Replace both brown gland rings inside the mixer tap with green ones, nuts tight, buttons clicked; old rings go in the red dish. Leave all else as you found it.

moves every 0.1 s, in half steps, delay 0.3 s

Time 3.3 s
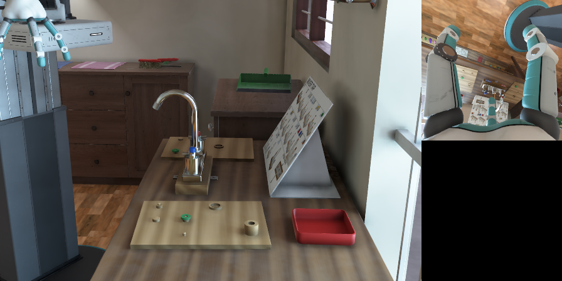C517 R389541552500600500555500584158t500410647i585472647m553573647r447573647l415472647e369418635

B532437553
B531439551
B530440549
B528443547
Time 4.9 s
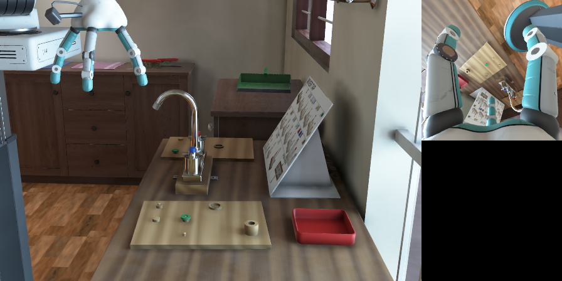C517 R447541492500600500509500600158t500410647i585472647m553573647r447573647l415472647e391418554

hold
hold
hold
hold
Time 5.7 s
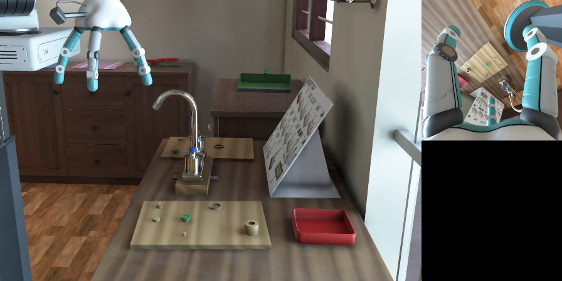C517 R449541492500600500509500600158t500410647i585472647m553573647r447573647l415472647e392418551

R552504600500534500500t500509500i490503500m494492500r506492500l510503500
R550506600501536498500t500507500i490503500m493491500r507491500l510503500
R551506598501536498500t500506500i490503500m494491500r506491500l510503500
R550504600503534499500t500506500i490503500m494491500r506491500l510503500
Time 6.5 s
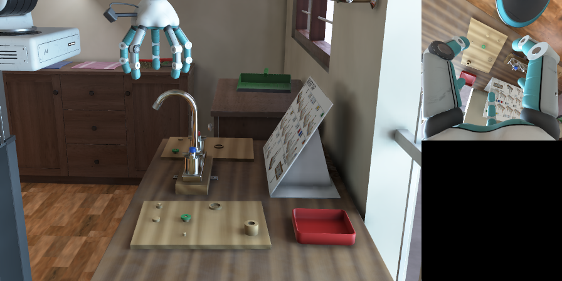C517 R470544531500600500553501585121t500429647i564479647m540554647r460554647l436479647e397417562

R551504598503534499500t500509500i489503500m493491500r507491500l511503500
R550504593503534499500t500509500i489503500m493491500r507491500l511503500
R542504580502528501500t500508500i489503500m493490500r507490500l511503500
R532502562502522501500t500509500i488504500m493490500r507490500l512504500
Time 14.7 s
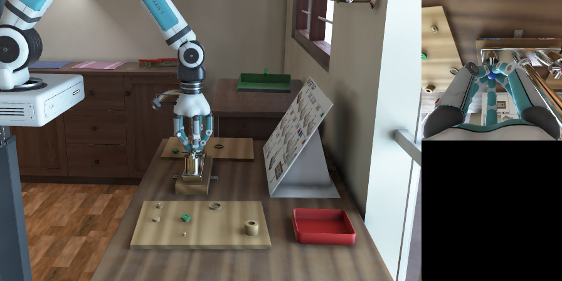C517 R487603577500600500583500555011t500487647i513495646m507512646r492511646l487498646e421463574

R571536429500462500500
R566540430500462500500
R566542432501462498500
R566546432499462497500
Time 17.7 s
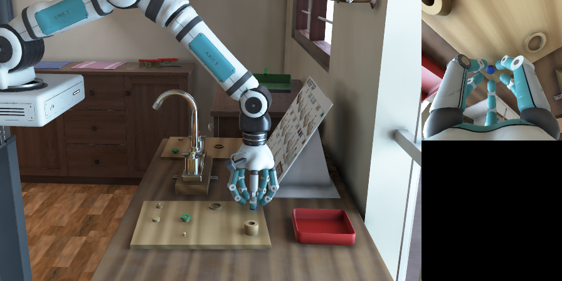C517 R526626538500600500505500600041t500471646i526491646m516523646r484522646l475491646e450497555

R427444564
R425448563
R425450565
R424454567
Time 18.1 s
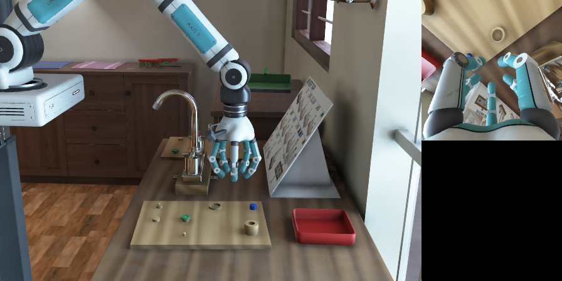C517 R513612550500600500505500600049t500468647i531490647m519526647r481526647l469490647e439480562

R422464568
R425478565
R450520542
R478558516
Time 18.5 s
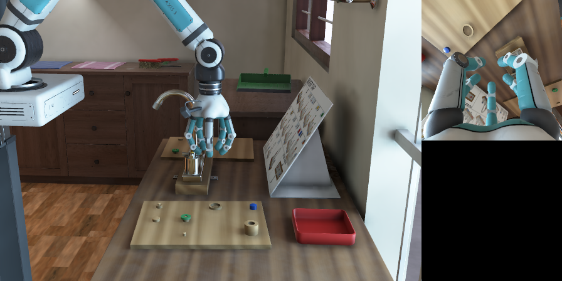C517 R497601565500600500505500600048t500468646i530490647m519526647r481526647l469490647e426466569

R496560501
R501534498
R498512499
hold
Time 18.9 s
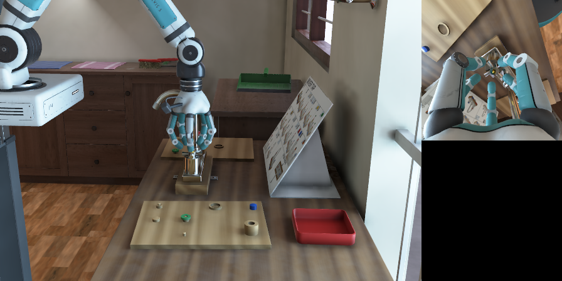C517 R487605574500600500505500600048t500468646i530490647m519526647r481526647l469490647e422463574

hold
hold
hold
hold
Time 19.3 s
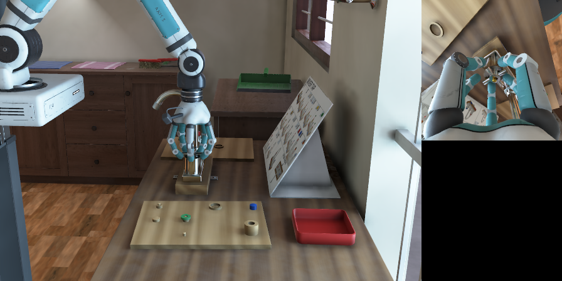C517 R487610574499600500505500600048t500468646i530490647m519526647r481526647l469490647e425466574

Rt500501500i498501500m499498500r501498500l502500500
Rt500505500i495502500m497495500r503495500l505501500
Ri495502500
Rt500505501i494502500m497495500r501500500l505502500
Rt500505500i494501500m499499499l505502500
Rt500505500i494501500r500501499l505502500
Rt500501500i494502500r500500499l505502500
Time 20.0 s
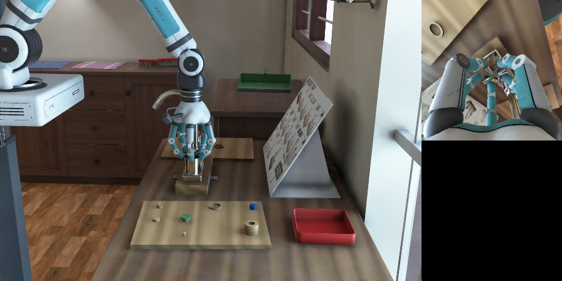C517 R487609574499600500505500600042t500472646i527492647m518524647r482524648l473491647e425466574

Ri494502499l506502499
Ri494502499l506502499
Ri494502500l505502500
Rt500503499i497501499m498497499r502497499l502501499
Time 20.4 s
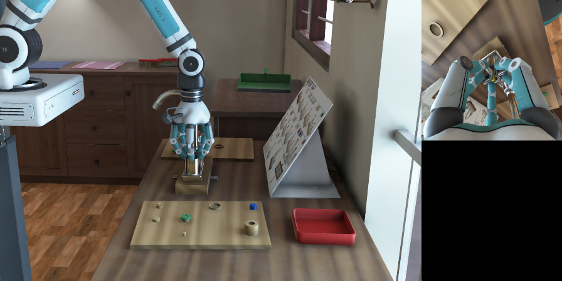C517 R487609574499600500505500600041t500475647i521493647m518524647r482525647l478493647e425466574

Rt500509496i490503494m493491495r507491495l509503494
Rt500515493i483506488m488484491r512484491l518505489
Rt500518490i476508483m484478486r516479487l524507484
Ri476508484
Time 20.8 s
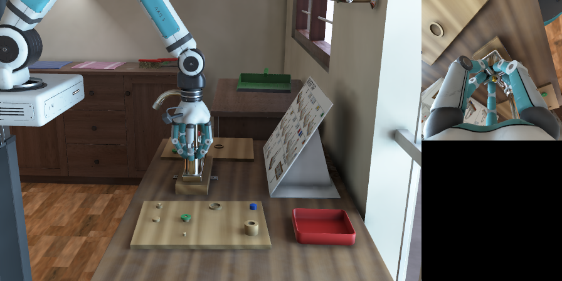C517 R487609574499600500505500600042t500475647i517494648m518524647r482525647l481494648e425466574

hold
hold
hold
hold
hold
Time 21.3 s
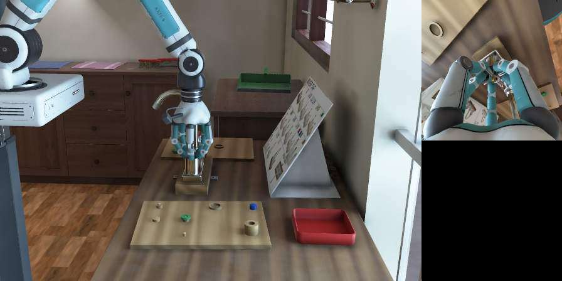C517 R487610574499600500505500600039t500477646i517494647m518524647r482525647l481494647e425466573

hold
hold
hold
hold
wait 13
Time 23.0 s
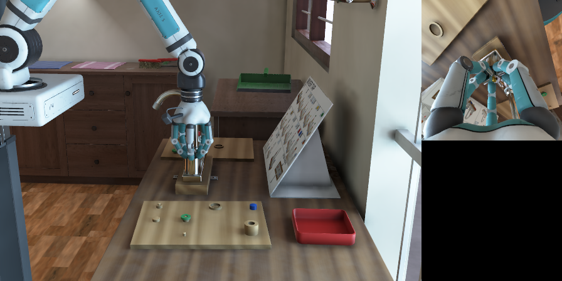C517 R487610574499600500505500600039t500477646i517494647m518524647r482525647l481494647e425466573

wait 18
Ri477508484m484479486r515479487l523507485
Rt500510495i486505490m488485491r511484492l514504491
Rt500498499i502500497m496495497r504494497l499499497
Rt500492501i512497500m501502500r499500500l490496500
Rt500491501i514497501m501503500r499501500l488496501
Rt500492500i512497502r499502500l489496502
Rt500497500l495498501
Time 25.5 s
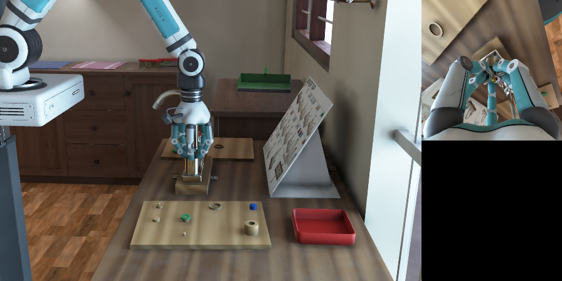C517 R487610574499600500505500600040t500476646i518493646m518524647r482525647l481494646e425466573

hold
hold
R499496497
R499494497
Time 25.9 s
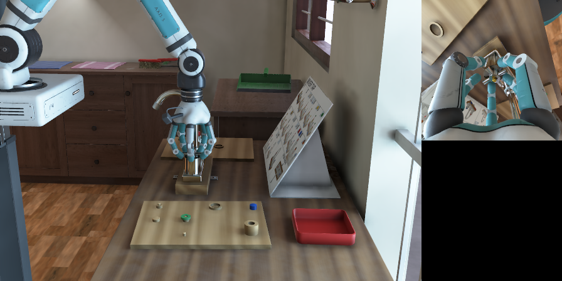C517 R487609574499600500505500600049t500467647i530491647m519526647r481526647l470490647e425466574

hold
hold
hold
hold
hold
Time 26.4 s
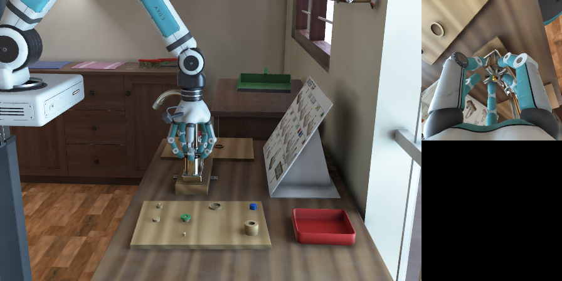C517 R487609574499600500505500600049t500468647i530490647m519526647r481526647l470490647e425465573

Rt500502500i498501500m499498500r501498500l502501500
Rt500505500i495501500m497495500r503496500l505502500
Rt500505500
Rt500505500i495501500m497495500r503496500l505502500
Rt500505500i495502500m496495500r503496500l505502500
Rt500505500i495502500m496495500r503496500l505502500
Rt500501500i495502500m499499500r503496500l506502500
Ri494502500r500500499l506502500
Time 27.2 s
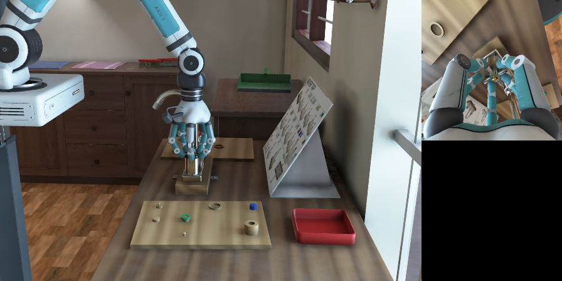C517 R487609574499600500505500600039t500473647i526491647m516522647r484522647l474492647e425465574

Rt500500499i494502499l506502499
Ri494502499l506502499
Ri495502500m500499499l506502500
Ri496501500
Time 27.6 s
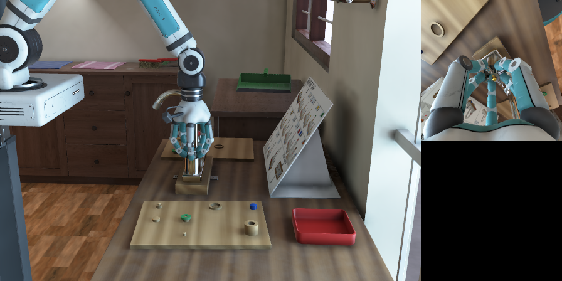C517 R487609574499600500505500600035t500474647i520493647m515521648r485520647l480494647e425465574

Ri496501500l505501500
Ri495502500l506502500
Ri495502500
Rt500501499i498501499m499498499l503501498
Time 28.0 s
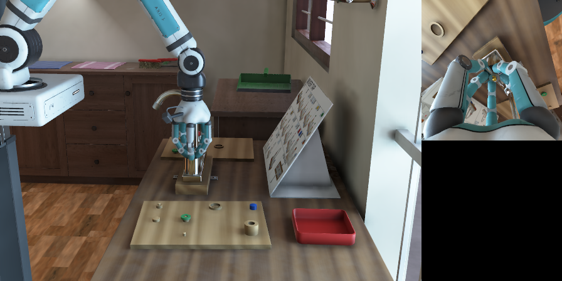C517 R487609574499600500505500600036t500474647i514495647m515521647r485521646l486496647e425465574

Rt500508497i490503493m493490495r506492496l511504492
R498498499t500514493i481506486m487482489r511484491l519506485
Rt500517492i477507483m485479486r513481488l524508482
Rt500510495i485505490m490485491r508488493l517505489
